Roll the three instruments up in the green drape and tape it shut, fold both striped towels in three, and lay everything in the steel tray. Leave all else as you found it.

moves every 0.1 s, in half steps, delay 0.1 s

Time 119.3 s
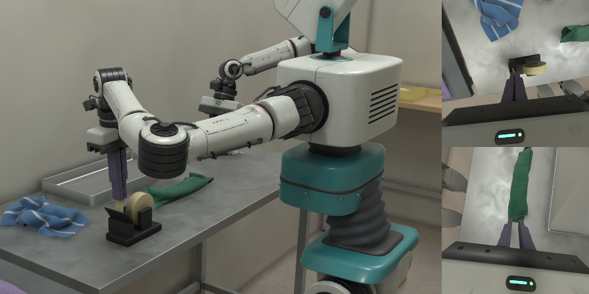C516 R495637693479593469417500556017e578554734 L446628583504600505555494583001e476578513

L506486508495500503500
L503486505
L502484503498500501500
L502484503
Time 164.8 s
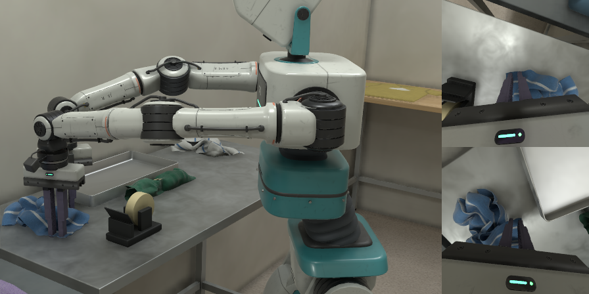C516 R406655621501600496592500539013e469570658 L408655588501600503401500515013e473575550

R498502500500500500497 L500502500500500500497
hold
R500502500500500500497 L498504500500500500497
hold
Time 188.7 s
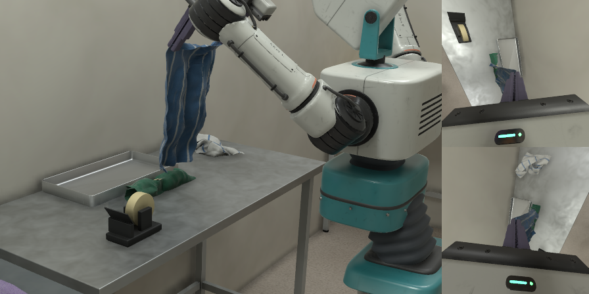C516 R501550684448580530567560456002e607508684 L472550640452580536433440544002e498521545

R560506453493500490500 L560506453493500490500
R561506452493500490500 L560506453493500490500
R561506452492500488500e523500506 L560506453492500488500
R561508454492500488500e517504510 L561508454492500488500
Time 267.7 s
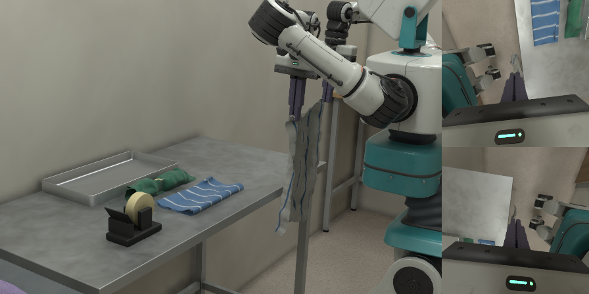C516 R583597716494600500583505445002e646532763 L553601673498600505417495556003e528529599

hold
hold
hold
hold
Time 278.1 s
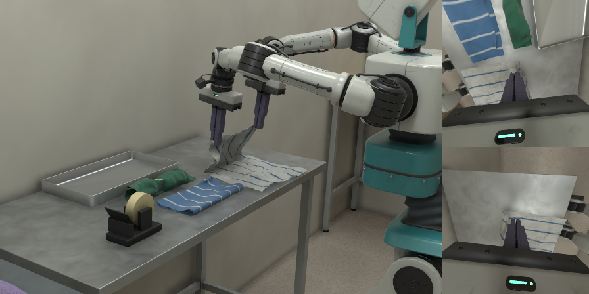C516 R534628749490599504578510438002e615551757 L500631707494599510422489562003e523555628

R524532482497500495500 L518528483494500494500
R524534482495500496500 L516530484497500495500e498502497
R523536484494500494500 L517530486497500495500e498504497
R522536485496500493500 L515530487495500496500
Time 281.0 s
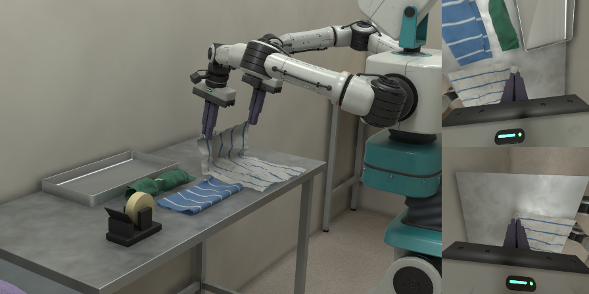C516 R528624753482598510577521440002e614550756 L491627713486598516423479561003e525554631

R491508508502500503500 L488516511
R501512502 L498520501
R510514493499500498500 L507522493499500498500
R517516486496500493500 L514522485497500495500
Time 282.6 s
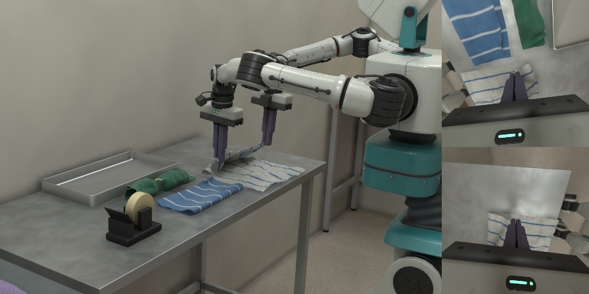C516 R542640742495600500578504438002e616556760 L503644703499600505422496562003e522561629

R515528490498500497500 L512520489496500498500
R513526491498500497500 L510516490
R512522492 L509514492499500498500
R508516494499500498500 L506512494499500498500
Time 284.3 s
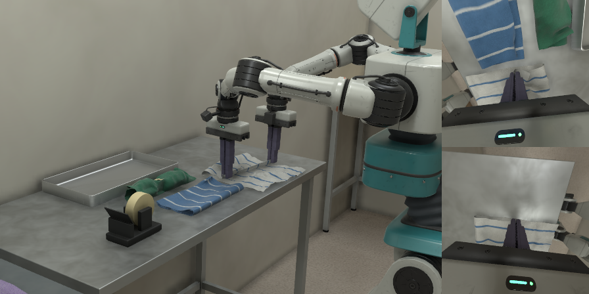C516 R546653738498600498579501438002e616562761 L509653697502600503422500562003e520564625

R501500502
hold
R501500502499500498540 L501500497500500500540
R507500496499500498540 L506500494500500500540
R510500490500500500540 L510500490498500501540
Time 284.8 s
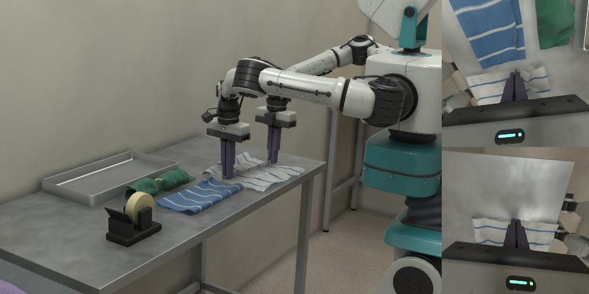C516 R546653739498600497579500438002e616562761 L509654697503600503422500562003e520564624

R513500491500500500540 L513500487498500501540
R514500488500500500540 L517498489500500500531
R514500488500500500526 L515498490
R512498489e507492503 L515500490
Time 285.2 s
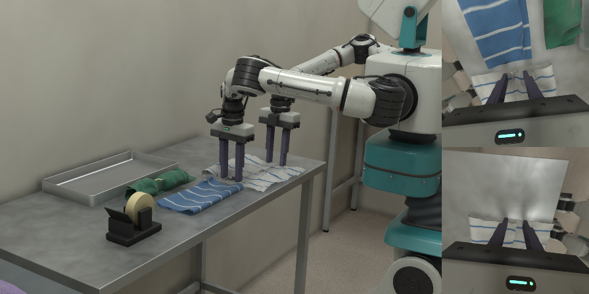C516 R549654736498600497579500438042e617561762 L512654694502600503421500562046e519563622

Re502490499 Le501490497
R502500499 L503500498
hold
L500500500
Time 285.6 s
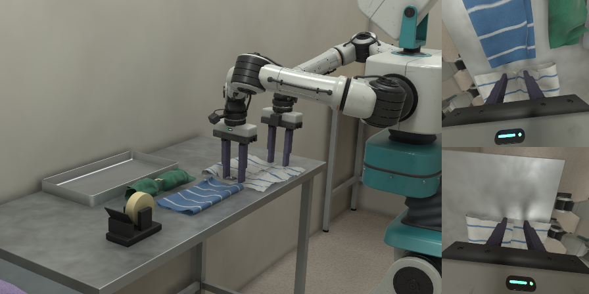C516 R551653735498600497579500438046e618560762 L514654693502600503421500562046e519561621

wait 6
L498500501
hold
hold
hold
R502490499 L502492499
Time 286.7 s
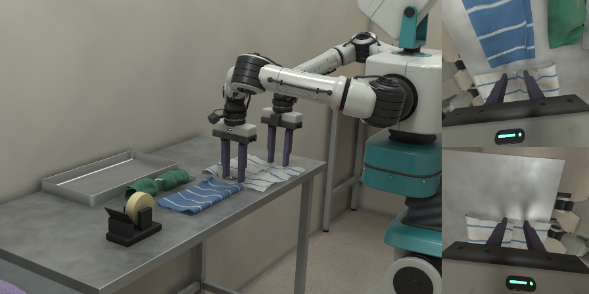C516 R551654735498600497579500438046e618560762 L513654693502600503421500562046e519561621

R503480498500498500500 L503482498500498500500
R509472492500496500500 L510472490500496500500
R519470485 L523470480500496500500
R535478474500498500500 L538478467
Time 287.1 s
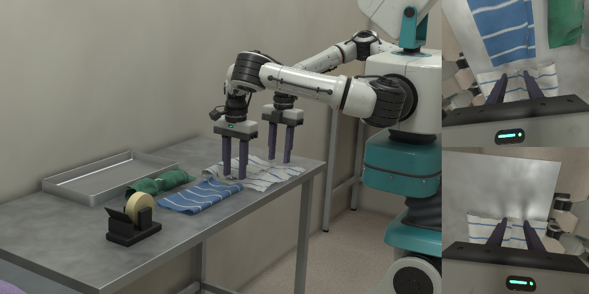C516 R551650734498600497580500439046e619558762 L515650692502600503421500561046e519559619

R546490464 L550488456
R547498463 L552496452
R542500466 L550500456
R534506472 L541506465
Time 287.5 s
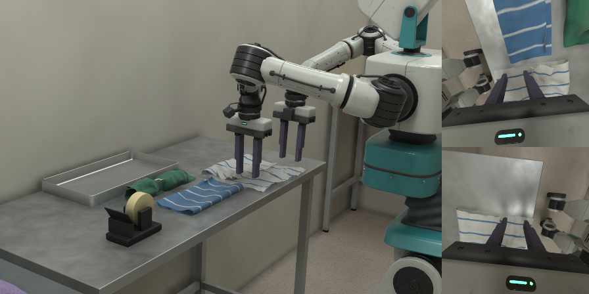C516 R560647727497600498580501440046e624554764 L525647684502600503420499560046e518554611

R528512477 L533512470
R520514484 L524514479
R515512490 L517512486
L508506494
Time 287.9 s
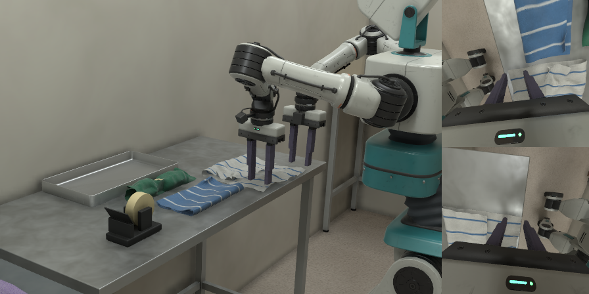C516 R567649722498600497580500440046e625554765 L532649677502600503420500560046e518553606

R502502499 L502502499
hold
hold
R500504500 L500504500
R500510500499500498500 L500510500
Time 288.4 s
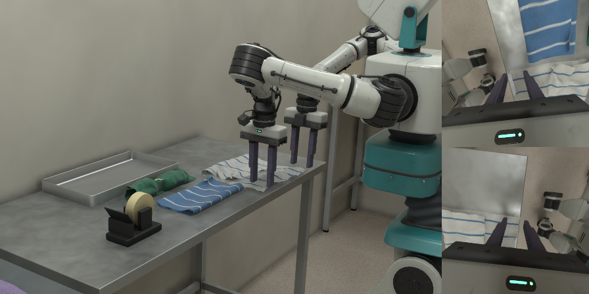C516 R568650721498600497580500440046e625554765 L533650676502600503420500560046e518554606

R498516501498500497500 L500516500
R498518501 L500518500499500498500
R500518500499500498500 L500518500
R500516500499500498500 L501516502
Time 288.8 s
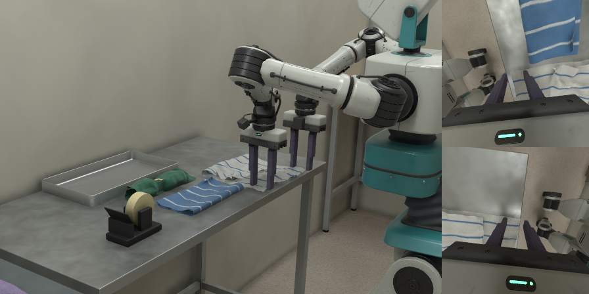C516 R568653722499600496580498440046e624556765 L533653676503600502420501560046e517555607

R500512500499500498500 L501514502
R498508501 L500510500
L500504500
R500504500
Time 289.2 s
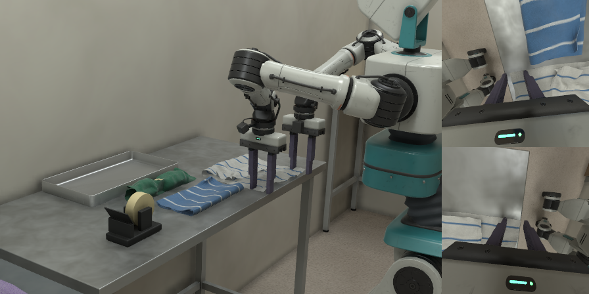C516 R567655722501600496580497440046e623558765 L533655676503600503420501560045e517557608

hold
hold
R498502501499500498497 L498504501499500498497
R497502502 L497504502
R497504502500500500500 L497504502
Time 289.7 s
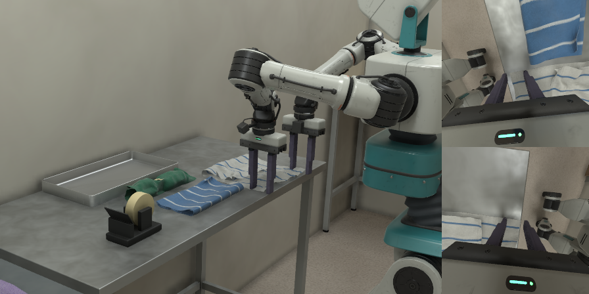C516 R567655722501600496580497440046e623558765 L533655677502600503420500560045e517557608

R497504502 L497504502
R497504502500500500497 L497504502
R495504503 L497504502500500500500
R498504504498500501497 L497504502
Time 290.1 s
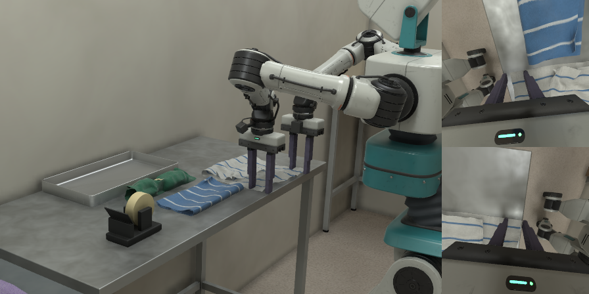C516 R566655722500600496580498440040e623558764 L533655677503600502420501560045e517557608

R498504504 L497504502499500498497
R498504504500500500497 L497504502
R497504502 L497504502500500500497
R497502502501500502497 L497504502
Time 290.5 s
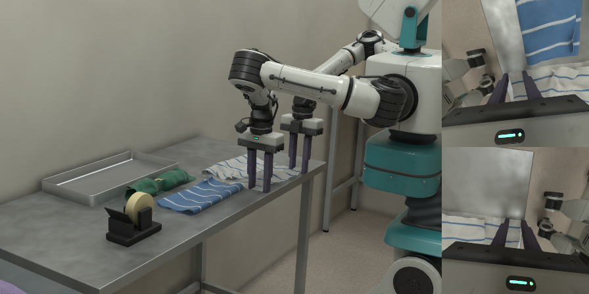C516 R566655723499600496580498440033e623558765 L532655678502600502420500560039e517557609

R497504502 L497504502500500500497
R498504504500500500497 L495504503
R496502505 L497504502499500498497
R496502505500500500497 L497504502
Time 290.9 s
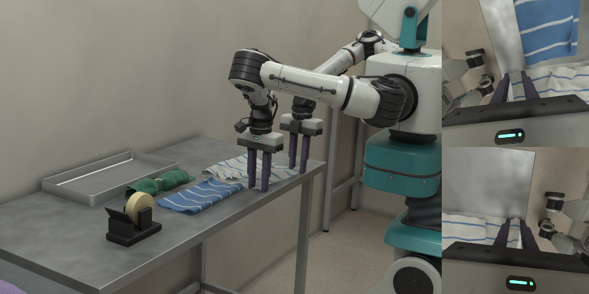C516 R565655723498600497580500440027e623558765 L531655678502600503420500560033e517557609

R497504502 L497504502500500500497
R498504501500500500497
L499504498499500498497
R500502500500500500497
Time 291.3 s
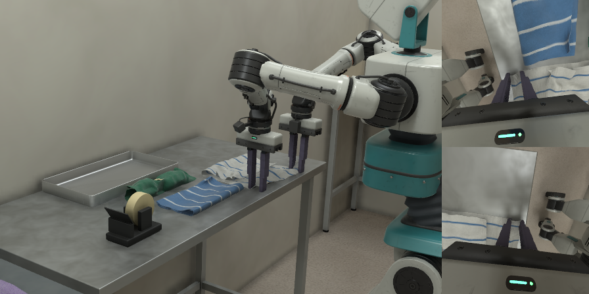C516 R564655724498600497580500440022e623558765 L530655679502600503420500560027e517557609

L499504498500500500497
R501504502500500500497
L502504499499500498497
R500502500500500500497
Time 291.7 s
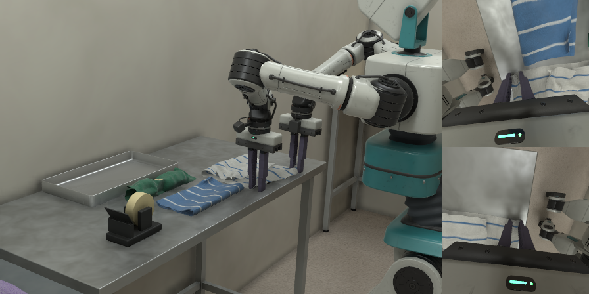C516 R564655724498600497580500440016e623558765 L530655679502600503420499560021e517558609

L502504499500500500497
R500502500500500500497
L501504497499500498497
R500502500499500498497
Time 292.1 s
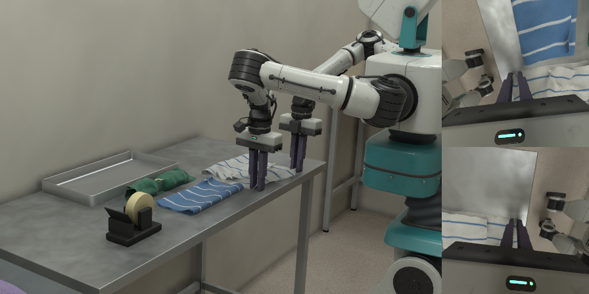C516 R564655724497600497580500440010e623558765 L530655679501600503420499560015e517557609

L499504498499500498497
R500502500500500500497
L502504499500500500497
hold
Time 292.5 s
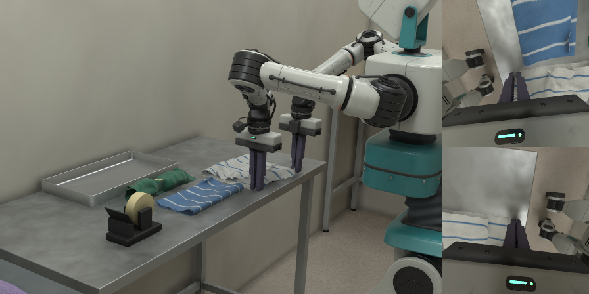C516 R564655724498600497580500440002e623558765 L530655679502600503420500560008e517558609

hold
hold
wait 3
Re510532510
Re512556514
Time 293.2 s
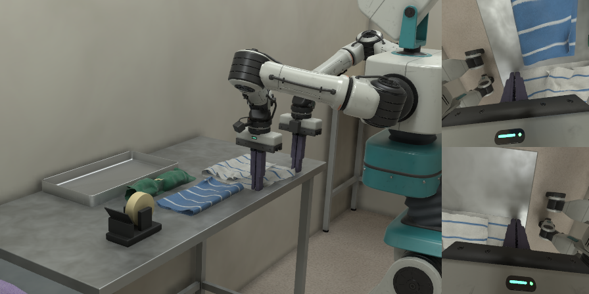C516 R564655724498600497580500440002e623558765 L530655679502600503420500560003e517558609

Re513562513
Re511564509
Re512562507 Le499502498
Re515580504
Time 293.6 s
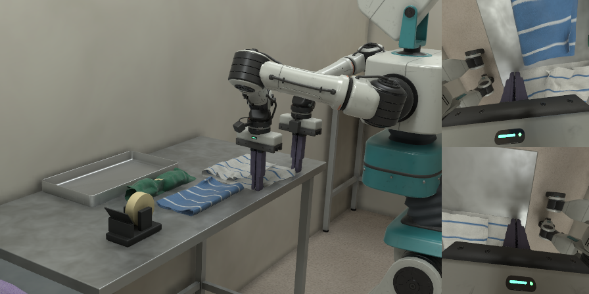C516 R564655724498600497580500441002e626569767 L530655679502600503420500560003e517558609

Re512568499
R500502500e508558494 Le501496502
R506500498503500501500e512538499 L507502496501500502500
R514496495503500505500 L515498494502500503500
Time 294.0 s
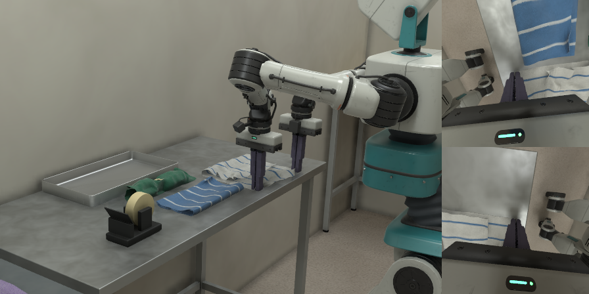C516 R564655724498600497580500440002e628584767 L530655679502600503420500560003e517557610

R523492492504500507500 L526492492505500504500
R531488489504500507500 L532490490506500506500
R536490485506500506500 L537490487504500507500
R536494485505500504500e523536499 L543492488503502505500e510470508
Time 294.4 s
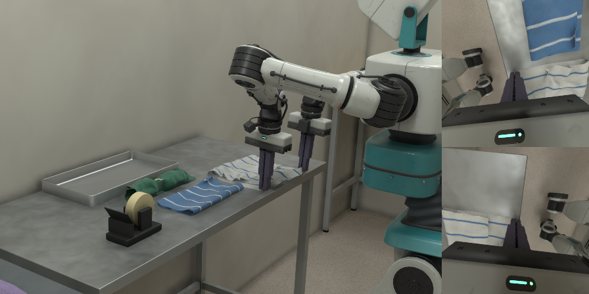C516 R570654722493600501580507440002e633585769 L537654677497600507420494560003e518555608

R530496487502500503500e523564492 L555500496502506499500e541406557
R522498493502500503500e519560489 L533500495501502502500e592342597
R517498496502500503500e514548488 L498492489502496506500e603360580
R515496494502500503500e513544487 L494488492502496503500e571422544
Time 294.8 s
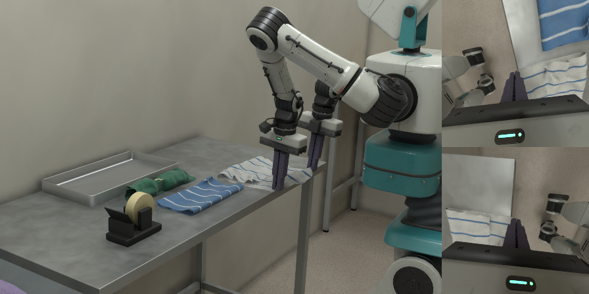C516 R576653720490599503580510441002e637595768 L544653675494599508421490561003e528534619

R511488495e506528491 L505488494501498502500e538462517
R504476499 L504478499e514480493
R496468505498500497500 L498468504499500498500e494492473
R488464508497500495500e482470505 L488464508497500495500e482502466
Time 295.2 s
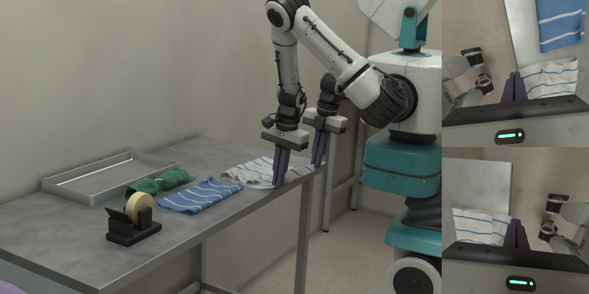C516 R578649719489599504580511441002e639601766 L545649674493599509421489560003e539523624

R482468510494500492500 L482468512494500492500
R478472515493500490500 L478472515492500488500
R475476517492500488500e477478498 L475478517492500488500
R473480521492500488500e479470502 L473482521490500490500
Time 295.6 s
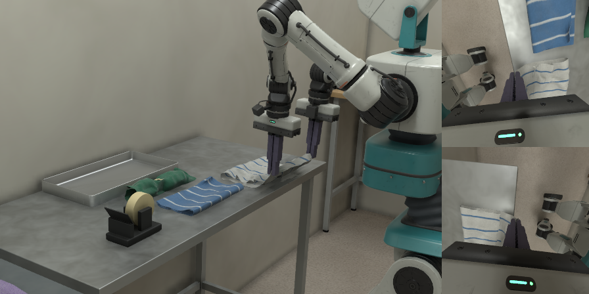C516 R575642721494600500580504440002e635596767 L541642677499600506420496560003e534525618

R473486521490500490500e481462503 L471486522490500490500
R471488522490500490500e479462502 L471488522492500488500
R470490523492500488500e477464499 L471490522492500488500
R471494522492500488500e475466495 L471494522492500488500e481544518
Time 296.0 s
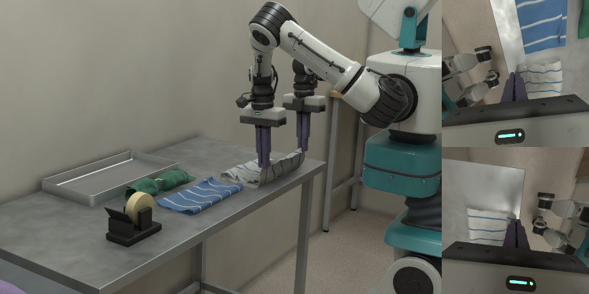C516 R568638726505600492580491440002e630588767 L534638682509600498420508560003e529532619

R470498523490500490500e473476492 L471498525490500490500e476556518
R470502523492500491500e471482489 L467504522490500490500e484554526
R470506520493500490500e465480485 L469508521492500488500
R471510522492502488500e463484481 L471510522492500488500
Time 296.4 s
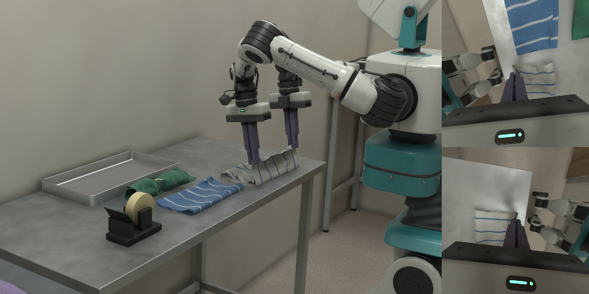C516 R561638731514598485579480442002e624582765 L527638687518598491422520559003e525543624

R470514523492500488500 L471514522490500490500
R471518522493500490500 L473518521490500490500
R476522518494500492500 L476522518494500492500
R483524514496500493500 L481524515497500495500
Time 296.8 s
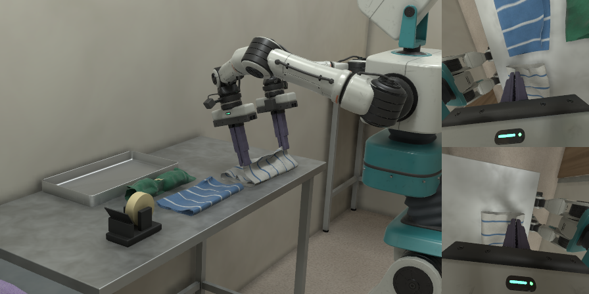C516 R555642736522595479576469443002e615581760 L521642691527595484424531557003e526553634

R488522511498500497500 L486522512498500497500e505544521
R491518508499500498500 L491518508499498498500e501536512
R495512503 L495514503
R498506501
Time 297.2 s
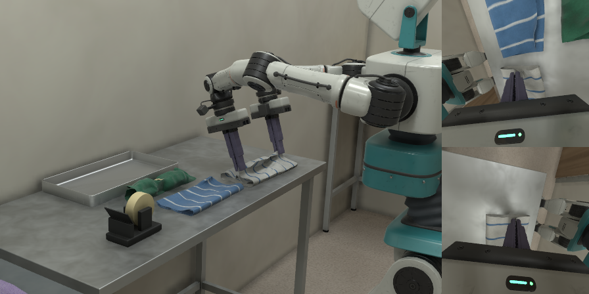C516 R552646738525594477575466444002e610582756 L519646694530594482425535556003e527563639

hold
hold
L497500499
hold
R498500501 L498500501
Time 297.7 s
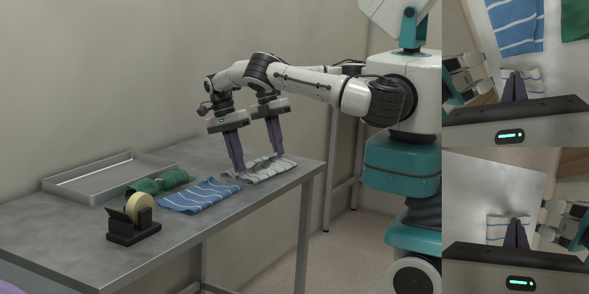C516 R552647738525594477575466444002e610583756 L518647694529594483425534556003e527563639

R495502503 L495502503
R490504507501500502500 L490504507501500502500
R487508509502500503500 L487508509502500503500
R484510508503500505500 L487510509503500505500
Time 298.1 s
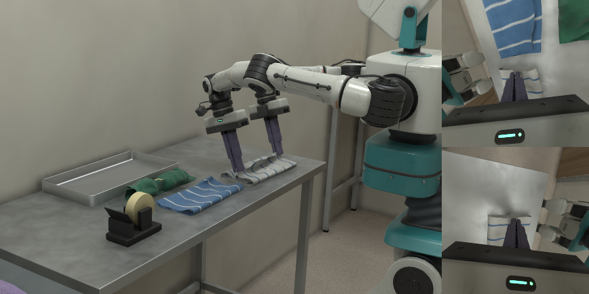C516 R551647739525594477576467444002e609583755 L517647694529594483424533556003e528564640

R484512508503500505500 L487512509503500505500
R487512509503500505500 L487512509503500505500
R487512509503500505500 L490512510503502505500
R490510507503500505500 L492510506503500505500
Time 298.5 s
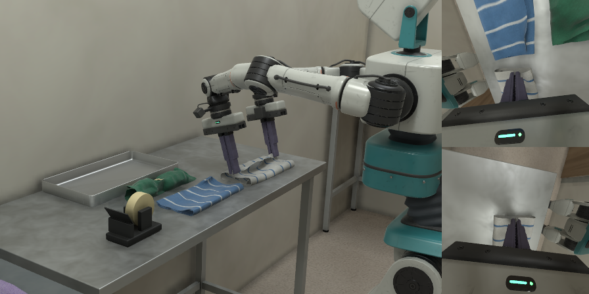C516 R547650741521596480577471443002e608583754 L514650696526596485423529557003e529565641

R493508504 L492508503503500505500
R497506502502500503500 L495504503
hold
hold
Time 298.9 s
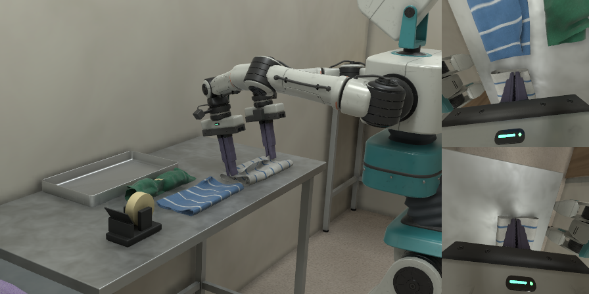C516 R546651742519597481577474442002e608584754 L513651697523597487423526558003e528566641

hold
hold
R498502501500500500526 L500502500500500500525
R497502502 L498504501
R495502503503500501500 L494504502501500502500
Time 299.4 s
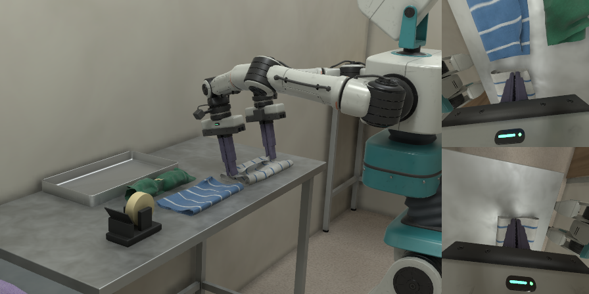C516 R546652742518597482578475442002e609584754 L513651698523597487423526558003e528566641

R493504504 L492504503502500503500
R493504504502500503500 L493504504
R493502504 L492504506502500503500
R492502506502500503500 L492504506503500505500
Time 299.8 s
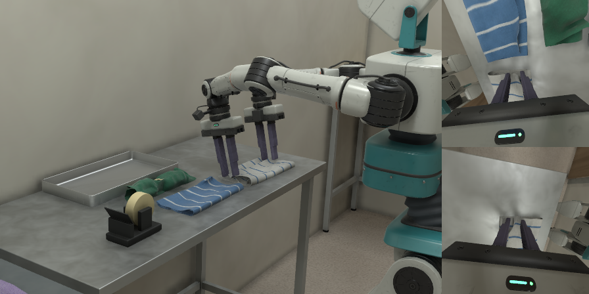C516 R544652743517597483578476442028e608584754 L511652698521597488422524558028e529566641

R489502505503500505500 L490502507503500505500
R487502506504500507500 L491502508505500504500
R487502509504500507500 L491502508506500506500
R486500507503500505500 L490500510503500505500
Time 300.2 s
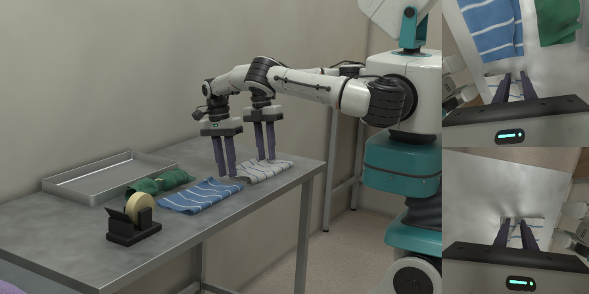C516 R542653744514598485579480441028e608583754 L509653700518598491422520559028e528566641

R486500507503500505500 L488500511503500505500
R484500508503500505500 L488500511
R484500508502500503500 L487500509502500503500
R486500507502500503500 L490500510502500503500
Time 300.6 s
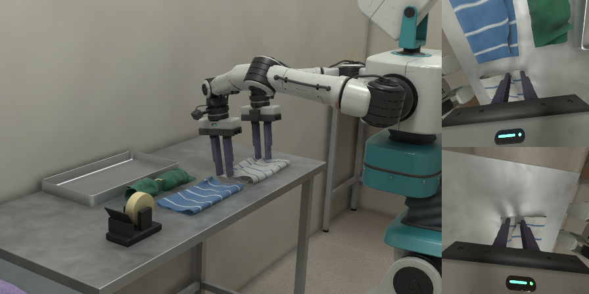C516 R539653746510599488579485441028e607583753 L507653702515599494421515559028e529566641

R487502506 L488500508502500503500
R489502505501500502500 L493500507
R492500503501500502500 L496502505501500502500
hold
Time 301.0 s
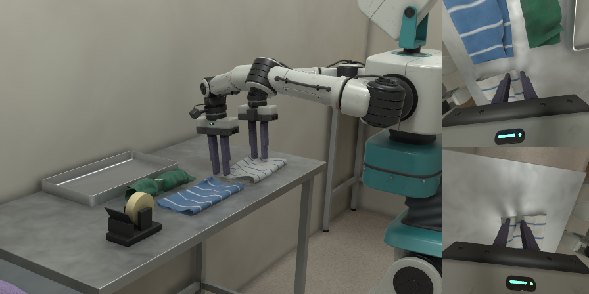C516 R536653748508599489579487441028e605583752 L505653704513599495421513560028e529567643

R498500501
hold
R500500500
hold
